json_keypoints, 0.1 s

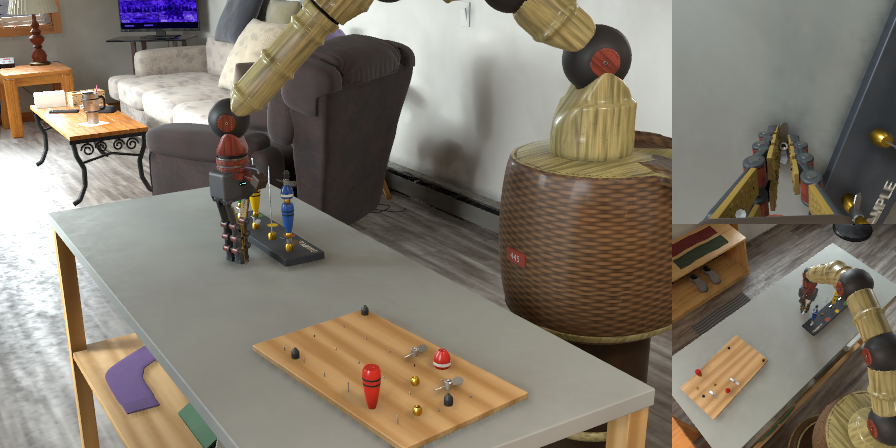R 685 -288 21, -1 0 -100, -90 -43 1, 10. Base. Camera 1149 1339 628, -37 -88 -31, -92 39 -3
{"arm": {"points": [686.1, -288.7, 141.1, 698.7, -281.9, 21.0, 671.8, -294.5, 21.2]}, "base": [0.0, 0.0, 0.000]}

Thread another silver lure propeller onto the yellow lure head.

{"arm": {"points": [686.1, -286.8, 141.0, 694.3, -282.1, 20.9, 676.2, -290.7, 21.1]}}
